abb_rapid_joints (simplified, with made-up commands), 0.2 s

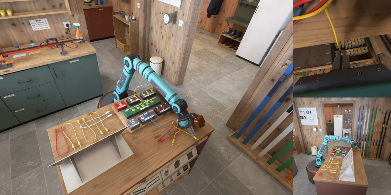R joints -27 20 84 2 30 -3, 907 431 68, 63 33 -70, -47 88 -1, 5. Base. Camera 1442 -65 979, -71 20 -67, 23 97 4
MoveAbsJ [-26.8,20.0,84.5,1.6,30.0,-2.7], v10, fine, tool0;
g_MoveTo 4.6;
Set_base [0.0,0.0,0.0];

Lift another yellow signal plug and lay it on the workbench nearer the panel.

MoveAbsJ [-26.8,20.2,85.5,1.6,28.7,-2.7], v20, fine, tool0;
g_MoveTo 0.4;
Set_base [0.1,0.1,0.0];
